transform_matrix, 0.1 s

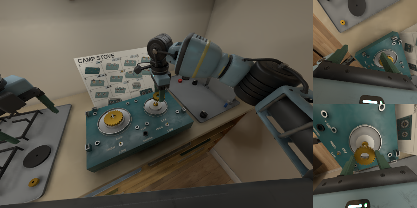R 549 -45 148, -1 0 -100, 97 23 -1, 58. L 368 329 221, 0 0 -100, 91 -41 0, 96. Base. Head -4 46. Camera 175 -5 474, 69 -5 -72, -7 -100 0
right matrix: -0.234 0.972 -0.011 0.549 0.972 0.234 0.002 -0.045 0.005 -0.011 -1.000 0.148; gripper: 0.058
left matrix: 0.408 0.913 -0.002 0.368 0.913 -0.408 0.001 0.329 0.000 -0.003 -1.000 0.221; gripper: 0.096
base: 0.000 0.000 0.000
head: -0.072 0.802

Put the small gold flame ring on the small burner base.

right matrix: -0.234 0.972 -0.008 0.550 0.972 0.234 0.008 -0.028 0.009 -0.006 -1.000 0.146; gripper: 0.043
left matrix: 0.408 0.913 -0.002 0.368 0.913 -0.408 0.000 0.329 -0.001 -0.002 -1.000 0.222
head: -0.071 0.802
